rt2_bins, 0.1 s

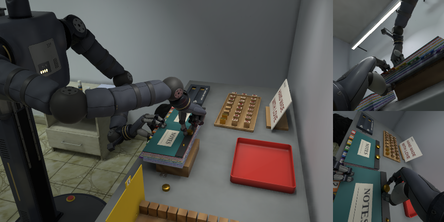R 619 83 889, 0 -1 -100, 45 89 -1, 15, tips 16 26 124, 15 67 125, 7 45 63, -10 43 56, -22 42 51. L 501 114 848, 99 2 -17, -17 -1 -99, 34, tips 15 -21 124, 24 -71 125, 6 -71 124, -11 -43 55, -22 -42 51. Base. Camera 846 -816 1433, -29 84 -45, 95 32 -2

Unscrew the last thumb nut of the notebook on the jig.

0 128 128 128 129 129 100 215 128 128 128 128 128 128 128 128 128 128 128 128 128 128 128 128 128 128 128 128 128 204 128 128 128 128 128 128 128 128 128 128 128 128 128 128 128 128 128 128
